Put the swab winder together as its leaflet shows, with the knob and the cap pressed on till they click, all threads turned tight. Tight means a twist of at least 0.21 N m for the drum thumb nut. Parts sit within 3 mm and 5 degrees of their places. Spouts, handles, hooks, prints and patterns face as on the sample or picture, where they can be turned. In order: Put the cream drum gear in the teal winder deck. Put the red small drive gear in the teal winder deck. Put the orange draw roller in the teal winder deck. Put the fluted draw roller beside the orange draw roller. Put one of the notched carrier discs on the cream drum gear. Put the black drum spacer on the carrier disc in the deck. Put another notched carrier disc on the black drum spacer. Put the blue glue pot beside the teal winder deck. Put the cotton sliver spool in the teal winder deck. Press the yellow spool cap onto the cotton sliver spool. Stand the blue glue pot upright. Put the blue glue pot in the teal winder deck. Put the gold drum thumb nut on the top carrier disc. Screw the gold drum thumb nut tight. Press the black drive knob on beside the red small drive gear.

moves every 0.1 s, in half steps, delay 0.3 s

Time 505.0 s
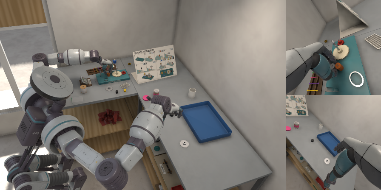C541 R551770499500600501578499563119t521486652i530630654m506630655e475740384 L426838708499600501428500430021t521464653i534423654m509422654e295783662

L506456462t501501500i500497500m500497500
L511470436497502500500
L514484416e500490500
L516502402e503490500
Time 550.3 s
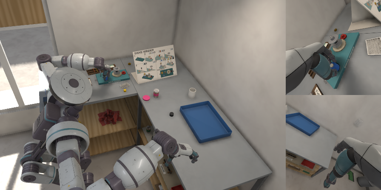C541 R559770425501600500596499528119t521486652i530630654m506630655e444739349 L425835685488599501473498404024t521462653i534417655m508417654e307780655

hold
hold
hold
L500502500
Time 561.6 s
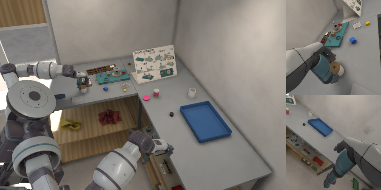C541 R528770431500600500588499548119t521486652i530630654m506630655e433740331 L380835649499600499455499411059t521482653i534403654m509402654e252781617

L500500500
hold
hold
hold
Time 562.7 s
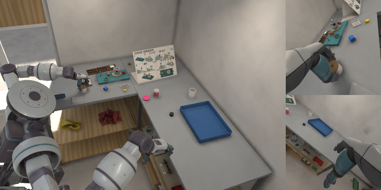C541 R528770431500600500588499548119t521486652i530630654m506630655e433740331 L380838649499600499454499411050t522477653i534407654m509406654e252781617

Lt500501500i499500500m500504500
Lt499500500m500499500
Lt500495500i499502500m500501500
Lt501490498i500504499m500502499
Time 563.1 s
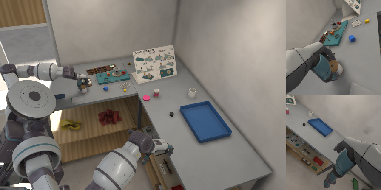C541 R528770431500600500588499548119t521486652i530630654m506630655e433740331 L380838649499600499454499411043t522474653i534411654m509411654e252781617

Lt501488498i500506499m500505499
L500490500
L500474500i499507499m500506498
L505450506
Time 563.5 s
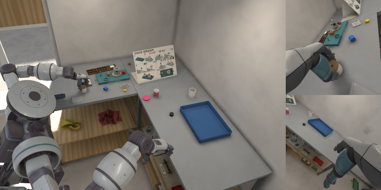C541 R528770431500600500588499548119t521486652i530630654m506630655e433740331 L380838649499600499454499411042t521473653i533411655m509411654e252781617

L511430517t501490498
L521420534500502500500
L533424553500504500500
L544434567500504500500
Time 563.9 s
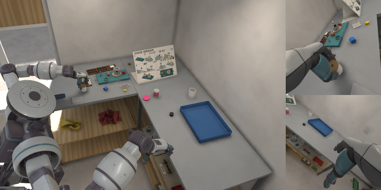C541 R528770431500600500588499548119t521486652i530630654m506630655e433740331 L380833649499600499454499411040t521472653i533412654m509412654e252781617

L550446578
L554456584502502499500
L554468587502504499500
L555478589
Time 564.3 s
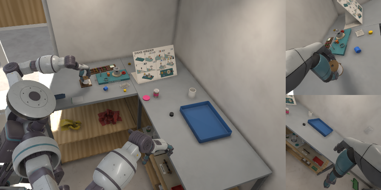C541 R528770431501600500588499548119t521486652i530630654m506630655e433740331 L386817659500600499452499412040t521473653i533412654m509412654e260780622

L556486590504504499500
L556496590e568494526
L554506587e565492523
L547514575502502499500
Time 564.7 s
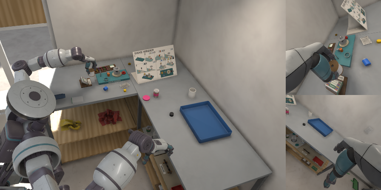C541 R528770431501600500588499548119t521486652i530630654m506630655e433740331 L397810677500600499450499413040t521473653i533412654m509412654e274779629

L534526554
L520524533503502498500
L505514514
L500504503
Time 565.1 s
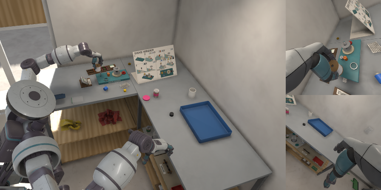C541 R528771431500600500588499548119t521486652i530630654m506630655e433740331 L408810694500600499449499414040t521473653i533412654m509412654e288778634

hold
hold
hold
hold
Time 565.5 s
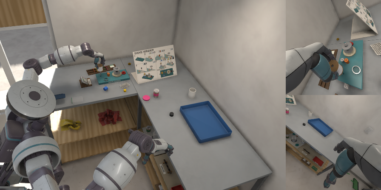C541 R528770431500600500588499548119t521486652i530630654m506630655e433740331 L410813699501600500448500415040t521473653i533412654m509412654e290779634

L500504500
L500508503497500500500
L500512503
L501512502
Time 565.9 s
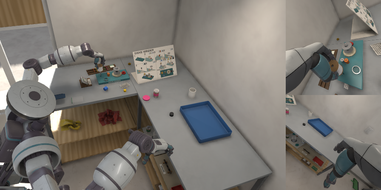C541 R528770431500600500588499548119t521486652i530630654m506630655e433740331 L411814699501600501448501415040t521473653i533412654m509412654e290779634

L500512500
L500512500
L499512498
L500512500
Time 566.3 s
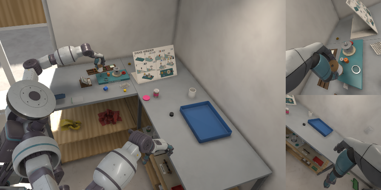C541 R528770431500600500588499548119t521486652i530630654m506630655e433740331 L411816699501600499448500415040t521473653i533412654m509412654e290780634

hold
L500502500
hold
hold
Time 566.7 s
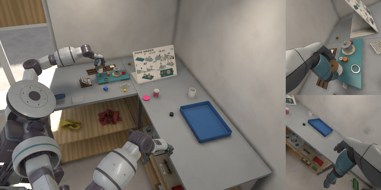C541 R528770431500600500588499548119t521486652i530630654m506630655e433740331 L411818699501600499448500415040t521473653i533412654m509412654e290780634

L500512500
L500526500
L500536500
L500536500
L500538500
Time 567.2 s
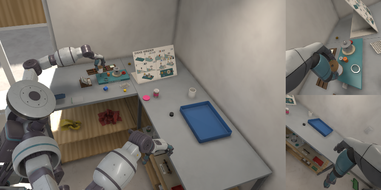C541 R528770431500600500588499548119t521486652i530630654m506630655e433740331 L411819699501600499448500415040t521473653i533412654m509412654e290780634

L500536500
L500532500
L499526498t500492499i500505499m500503500
L499514498t500497500i500502500m500501500
